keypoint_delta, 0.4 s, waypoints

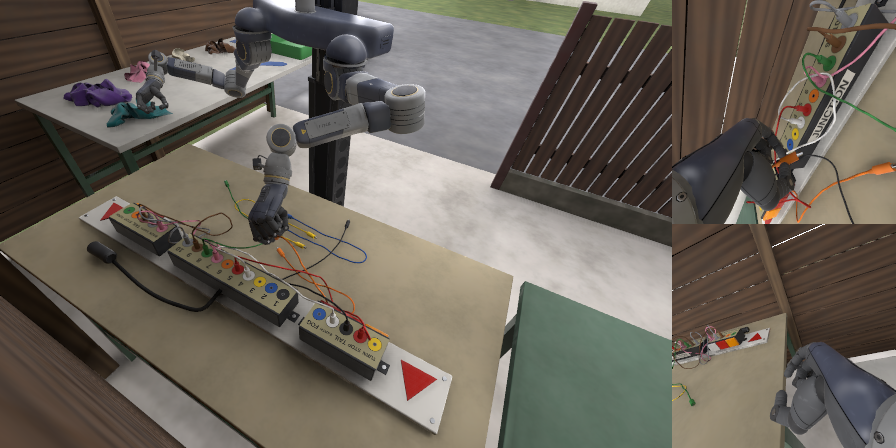R -649 561 1151, 58 57 -58, -71 0 -70, 11, tips 18 28 106, 18 65 108, 7 43 75, -10 41 66, -22 39 59. L -110 564 513, 37 88 -30, 64 -1 77, 1, tips 17 -35 106, 18 -56 109, 7 -45 63, -10 -43 56, -22 -42 51. Base. Camera 1482, 4 70 72, 100 -6 0

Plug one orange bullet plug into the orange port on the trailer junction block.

R499500500504501504498501497t500500500i500500500m500500500r500500500l500500500 L409524505577431477577431466t502488494i503512492m500500500r500500500l501501501 B500500500
